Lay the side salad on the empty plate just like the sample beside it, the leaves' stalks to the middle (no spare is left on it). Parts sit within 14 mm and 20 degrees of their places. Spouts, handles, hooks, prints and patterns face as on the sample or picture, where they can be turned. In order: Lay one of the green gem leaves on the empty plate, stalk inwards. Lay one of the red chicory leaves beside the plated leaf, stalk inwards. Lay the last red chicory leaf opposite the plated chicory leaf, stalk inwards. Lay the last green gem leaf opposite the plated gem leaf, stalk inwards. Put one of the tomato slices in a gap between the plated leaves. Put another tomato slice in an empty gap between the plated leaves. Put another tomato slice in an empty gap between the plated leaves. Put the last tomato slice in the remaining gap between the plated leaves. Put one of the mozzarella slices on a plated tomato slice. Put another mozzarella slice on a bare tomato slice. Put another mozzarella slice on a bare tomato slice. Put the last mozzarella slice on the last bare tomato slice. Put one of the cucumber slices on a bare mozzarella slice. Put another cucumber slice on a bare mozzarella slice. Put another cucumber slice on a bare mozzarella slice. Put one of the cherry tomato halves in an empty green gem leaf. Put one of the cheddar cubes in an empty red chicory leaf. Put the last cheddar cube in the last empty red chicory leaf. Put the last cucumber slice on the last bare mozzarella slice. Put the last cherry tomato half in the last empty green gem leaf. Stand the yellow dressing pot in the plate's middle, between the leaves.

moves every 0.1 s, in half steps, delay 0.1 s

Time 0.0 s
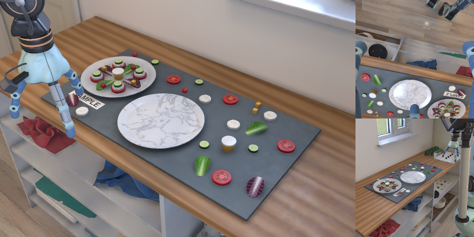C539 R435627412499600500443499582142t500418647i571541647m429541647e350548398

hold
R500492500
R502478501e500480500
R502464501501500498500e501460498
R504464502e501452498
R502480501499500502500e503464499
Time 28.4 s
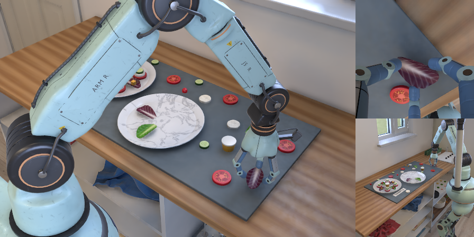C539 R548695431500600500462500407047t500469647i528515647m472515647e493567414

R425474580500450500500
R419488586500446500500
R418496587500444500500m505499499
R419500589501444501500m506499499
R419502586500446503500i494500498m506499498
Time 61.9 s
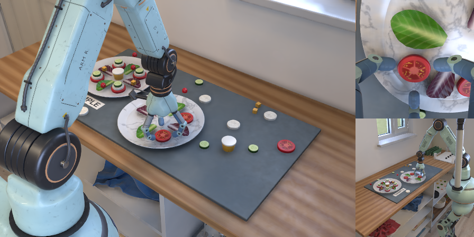C539 R486698477500600500577500563061t500461641i534519640m466518639e464561439

R594466487
R614484484t500501499
R625494483499500499500t500500499
R625498483t500499500
R623500484
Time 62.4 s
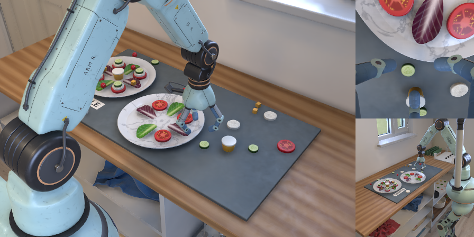C539 R515691474499600500577500563060t500463639i534519640m467519640e473562433

R623500484
R623500484
R625500483
R624500485
R621500485
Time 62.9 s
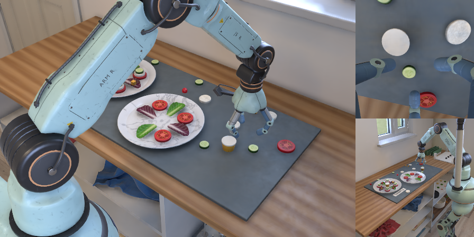C539 R549691469499600500577501563061t500462640i534519640m467519640e490574431

R617506484
R604514486
R572524491
R539530496
R516520498
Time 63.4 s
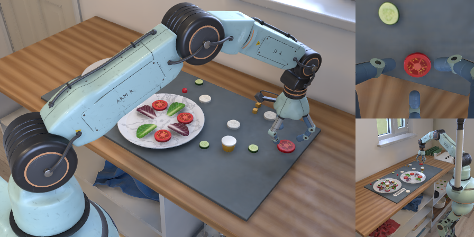C539 R575695466499600500577501563061t500462640i534519640m467519640e506593430

hold
hold
hold
R500514503
R502528504
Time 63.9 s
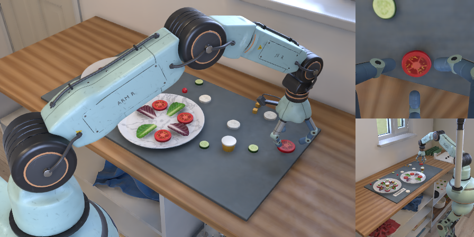C539 R576697466500600500577500563061t500462640i534519640m467519640e507596430

R500532503
R499528501
R500520500
R500512500
R500506500
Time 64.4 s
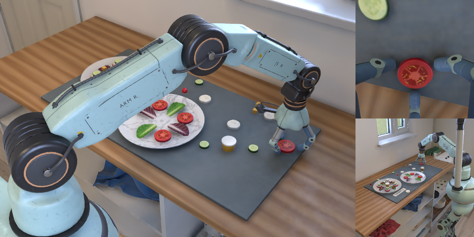C539 R576704466500600500577500563061t500462640i534519640m467519640e508600431

hold
hold
R500508500500498500500t500504496i495497494m505497494
R500512500500496500500t500505494
R500514500500496500500i495498494m504498494
R501512501i496498497m504498497
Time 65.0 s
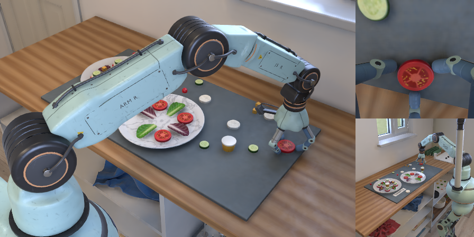C539 R576705466500600500577500564055t500463638i531518637m469517637e509601431

Ri500501501m499501501
Rt500501501i499500500m501500500
Rt500500504i496498499m504498499
Ri495498498m505497498
Rt500501503i494497497m506497497
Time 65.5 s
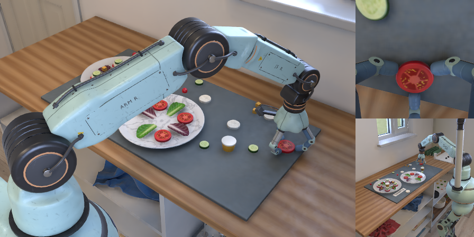C539 R576706466500600500576500565050t500467634i529516634m471516634e509602431

Rt500502500
R501500501m505498498
R500486500
R492464503501498499500
R475448506501496499500i496499499
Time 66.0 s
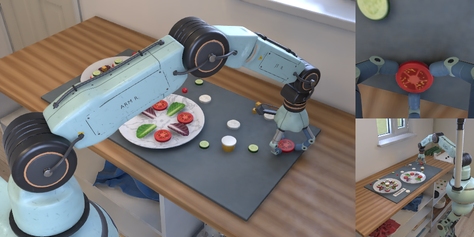C539 R576706466499600499576501565048t500467635i527515632m472515633e509601431

R438450516500492500500t500503499
R406462524500490500500
R386478530500488500500
R379490532499488501500
R376498532499488501500
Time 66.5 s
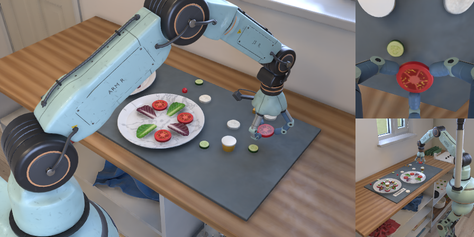C539 R557694471501600500570499571047t500467635i527515633m473515633e496581432

R376500532500488500500
R378500533501486501500
R376500532500486503500i497498499m503498499
R379502532499488501500
R378502533499488501500
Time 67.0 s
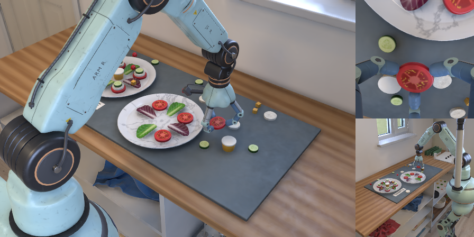C539 R526694479501600500562499578046t500468635i527515633m473515633e479568437

R375500533500488503500
R376500532500488503500
R376500532500486503500
R378500533501486501500
R382504532501488501500
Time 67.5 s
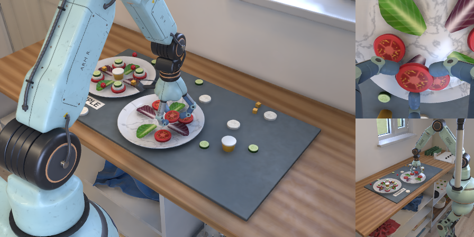C539 R489694489501600500551500586046t500468635i526515632m473515633e463562441

R398508527500490503500
R423516521500492503500
R452524513
R480518506500498500500
R496506502i498498500
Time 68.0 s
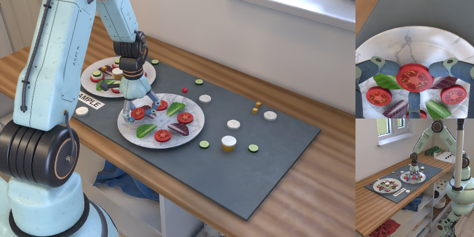C539 R464697495500600500544500590045t500468635i526515632m474515633e453563446

hold
hold
Ri498499499
R500502500
R500510500
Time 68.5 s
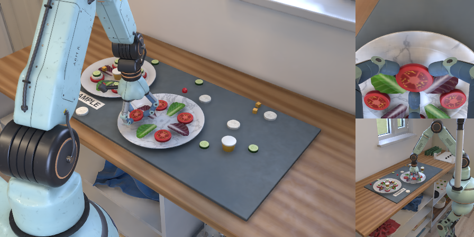C539 R464698495501600500543500590045t500468635i526514633m474514633e452563447

R500522500
R500526500
R500524500
R500516500501500501500
R500510500
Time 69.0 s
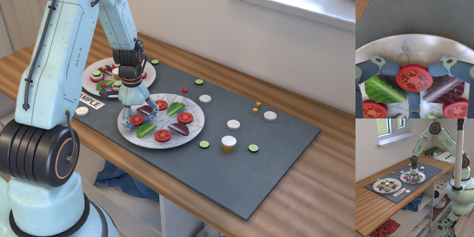C539 R463703495501600500543500590045t500468635i526514633m474514633e453566450

R501506499
R500504500
Rt500500501
hold
Rt500501499m501499500
R500500500t500501500i499500500m501500500
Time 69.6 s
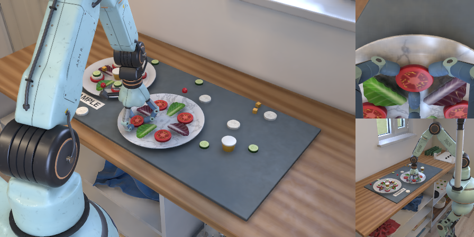C539 R463704495500600500543500590044t500469634i526514633m474514632e454567451

R500496500t500499501i501501500m499501500
R500492500t500496504i503502501m497502501
R500488500t500495506i505502503m496502503
R500478500t500498503
R506466503t500499501i503502504m497502504
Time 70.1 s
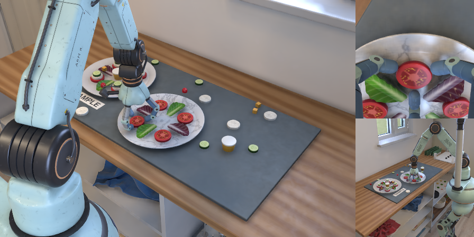C539 R464702495500600500543500590052t500464639i530516635m471516635e453566450

R529458516500496500500
R556456531499492499500t500499500
R586468548499488499500
R602484558500486500500t500499499
R609496562500486500500
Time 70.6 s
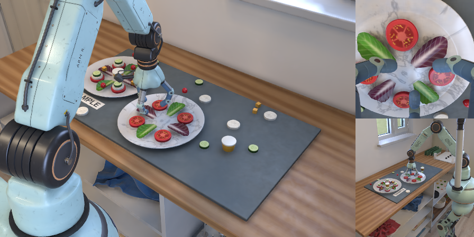C539 R478692503500600500537500593056t500464639i532518638m468518638e457564447

R609498562500486500500
R612500562501486499500
R609502562501488499500
R604508559500488497500
R592518551500488497500
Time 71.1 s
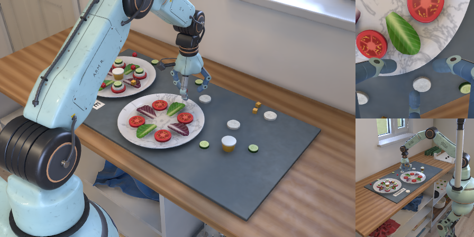C539 R508692520499600500525501597057t500463638i532518638m468518638e471581455

R563528535501490499500
R532534519
R513522507501498499500
R503508503
hold
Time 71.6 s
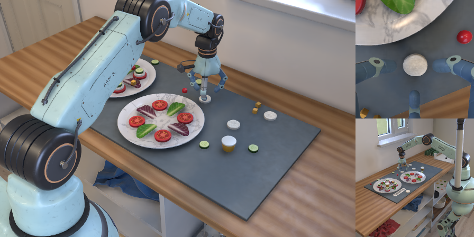C539 R520698527499600500519500598057t500463638i532518638m468518638e479597461

hold
R499512499t500502499i497498496m503498496
R496524499t500504497i499500500m501500500
R496532499t500504499i496498499m504498499
R499534499t500501499i498500498m501500498
R500526500t500501500i499499499m501500499
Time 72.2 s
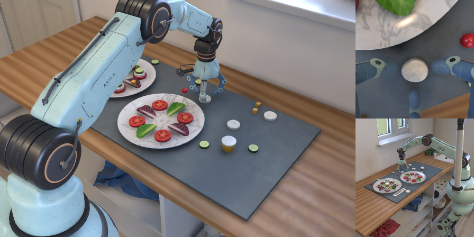C539 R519703527500600500519500598052t500467636i530517637m470517637e479599461

R501514501t500501500i497498498m503498498
Rt500502500
Ri497498498m504498498
Rt500501500i498499498
R500506500t500502498m501499498
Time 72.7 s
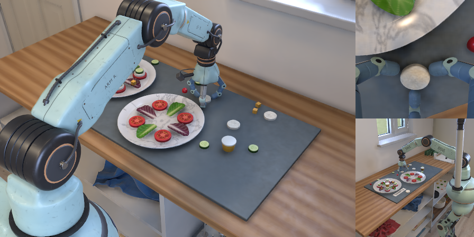C539 R520706527500600500519500598045t500469634i526515634m474515634e480601462

Rt500503498i495497499m505497499
Rt500503499
R500500500m502499500
Ri499500500
Rt500503499i497499498m504498498
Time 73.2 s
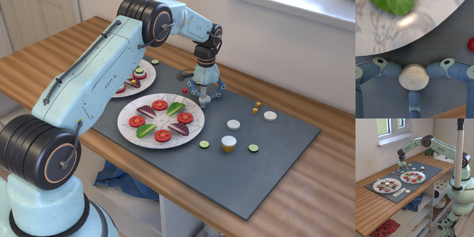C539 R520707527500600500519500598038t500471633i523513633m477513633e480601462

Rt500504499i496498498
R500500500
R500490500
R499478499500498500500t500502499
R494460492500492500500
R485446478500482500500m504498498
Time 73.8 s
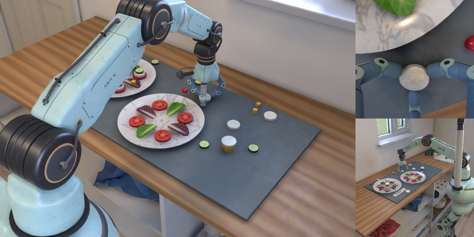C539 R519705527500600500518500598037t500473633i523513632m477513633e479600462

R466452443500468500500
R448466412500456500500
R439484401500452500500
R439500404497454500500
R457518429497466500500
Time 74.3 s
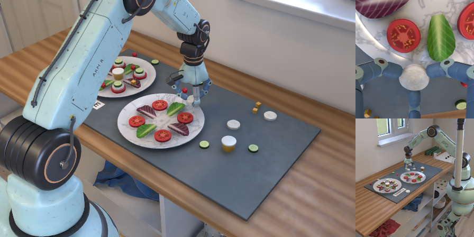C539 R509694509500600501486499599037t500473632i523513632m477513632e473577451

R475526460499476501500
R490518482499488501500
R497506494
hold
hold
R501514501
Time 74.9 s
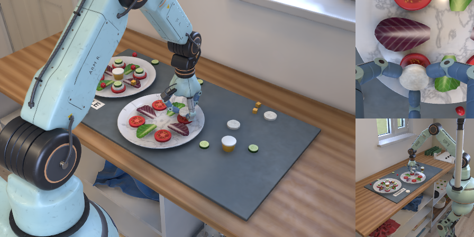C539 R502698498500600500467500594037t500473632i523513632m477513632e471572447

R501526501
R500522500i495499498
R500512500
R500504500
hold
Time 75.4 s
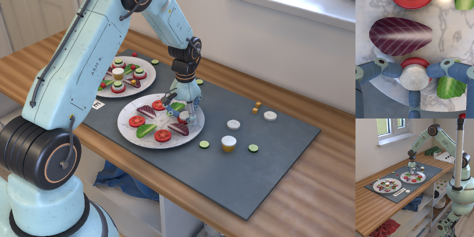C539 R502702499500600500467500594037t500473632i523513632m477513632e472574449

hold
Rt500501499i498499499m502499499
R500498500t500499500i500499500m501500500
Rt500498500i502501500m498501500
R500496500t500496500i504502500m496502500
R500486500t500495501i504503500m496503500
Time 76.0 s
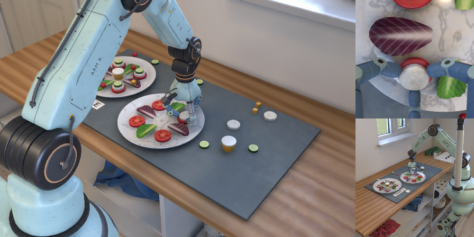C539 R502702499500600500467500594040t500471632i524513633m476513633e472574449

R494472500t500497501i503503501m496502501
R470464505500504500500i502502501
R441464510500508500500
R411476515500512500500
R392488519500516500500m500501500
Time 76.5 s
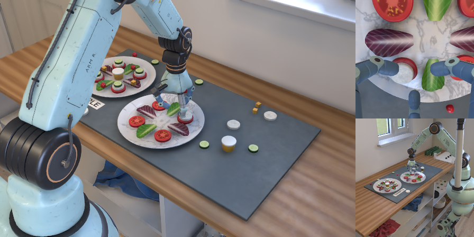C539 R494694500500600500471500596049t500467633i528516633m472516633e467569447

R383496519499518501500
R383500519499516501500
R382502521501516501500
R383500519501516501500
R380500519500518503500
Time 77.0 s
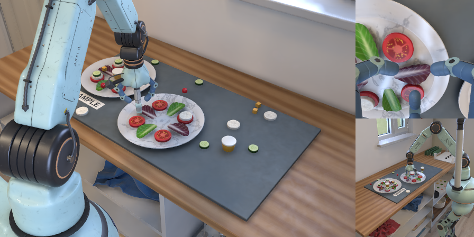C539 R461693505501600500487500599049t500467633i528516633m472517634e452565449

R385500518500518503500
R386500519501516501500
R386502519501516501500
R393506517499516501500
R406510516499514501500
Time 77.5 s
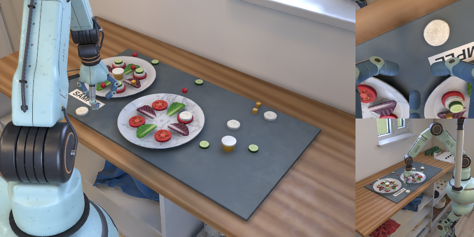C539 R429694510501600500503500600049t500467633i528516633m472517634e436565452

R434520512500510503500
R463526507501506501500
R484518502
hold
hold
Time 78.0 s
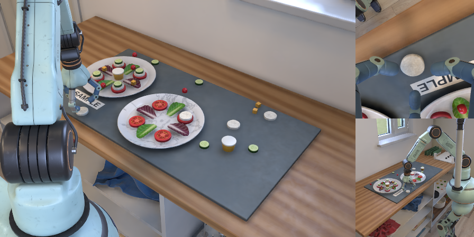C539 R416698512501600500510500600049t500467633i528516633m472517634e428569457

hold
hold
R501512496
R501524493
R500534494
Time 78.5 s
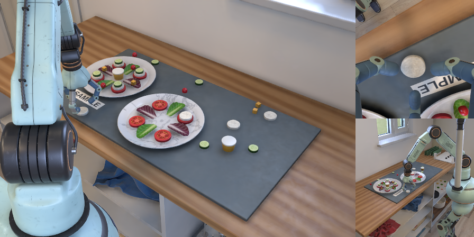C539 R417700511500600500510500600049t500467633i528516633m472517634e428569457

R500534497
R500526500
R500514500
R500506500
hold
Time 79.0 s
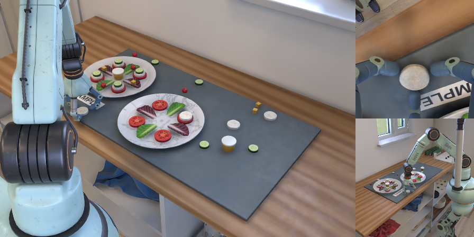C539 R417706511500600500510500600049t500468633i528517633m472517633e428573460

hold
Rt500504499i496497499m504497499
R500504500
hold
Rt500502500i496498500m504498500
Ri496498500m504498500
Rt500504500m504498500
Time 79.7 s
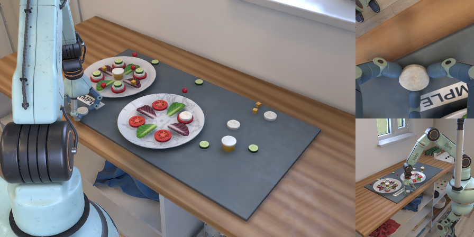C539 R417706511500600500510500600039t500472632i523513632m477513632e428573461

Rt500502500i499500500m501499500
Rt500504499i497498498m503498498
R500498500
R501492499
R503478497
R506462497
R527452492
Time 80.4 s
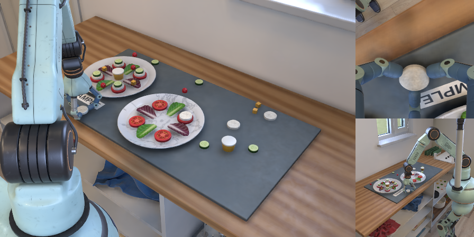C539 R417704511500600500510500600037t500473633i523513632m477513632e428572459

R557454480
R585464471
R599480464
R606492463
R606498463
